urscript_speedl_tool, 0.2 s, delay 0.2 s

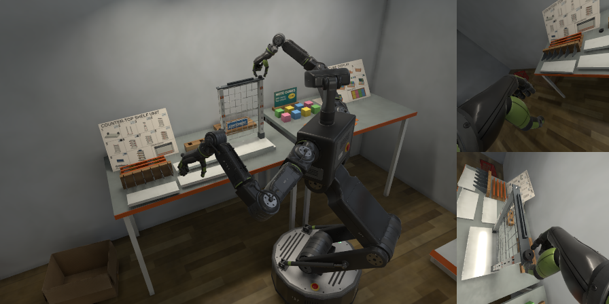R 146 603 1789, 0 100 0, -98 0 19, 19, tips 15 23 124, 15 71 125, 6 44 73, -10 41 65, -22 39 60. L -197 748 1043, -9 100 4, 93 9 -36, 56, tips 15 -11 124, 21 -82 125, 4 -83 125, -13 -82 122, -27 -85 109. Base. Camera 1798, -4 53 85, 100 7 0

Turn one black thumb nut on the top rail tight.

speedl(in_tool([0.001, 0.015, -0.002, -0.04, 0.01, -0.22]), a=5) # right
rq_move(190) # right
set_thumb([0.000, 0.000, 0.000]) # right
set_index([0.000, 0.000, 0.000]) # right
set_middle([0.000, 0.000, 0.000]) # right
set_ring([0.000, 0.000, 0.000]) # right
set_little([0.000, 0.000, 0.000]) # right
speedl(in_tool([-0.003, 0.000, 0.001, 0.00, 0.00, 0.00]), a=5) # left
rq_move(104) # left
set_thumb([0.000, 0.000, 0.000]) # left
set_index([0.000, 0.000, 0.000]) # left
set_middle([0.000, 0.000, 0.000]) # left
set_ring([0.000, 0.000, 0.000]) # left
set_little([0.000, 0.000, 0.000]) # left
set_base([0.000, 0.000, 0.00])
